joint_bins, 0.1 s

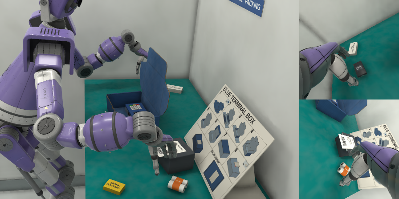R joints 20 60 24 89 88 -79 -73, 432 -490 931, 21 -14 -97, 56 83 0, 88, tips 15 -4 125, 21 98 125, 4 99 125, -13 99 121. L joints 45 27 10 106 31 -92 5, 530 328 932, 1 -10 -99, -100 -6 0, 84, tips 15 3 124, 21 -96 125, 4 -96 125, -13 -97 122. Torso joints 445. Base. Camera 159 -1407 1646, 20 87 -45, 98 -19 6

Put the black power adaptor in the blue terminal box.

128 128 128 128 128 128 128 232 128 128 128 128 128 128 128 128 128 128 128 128 126 126 125 125 126 133 126 222 128 128 128 128 128 128 128 128 128 128 128 128 128 128 128 128
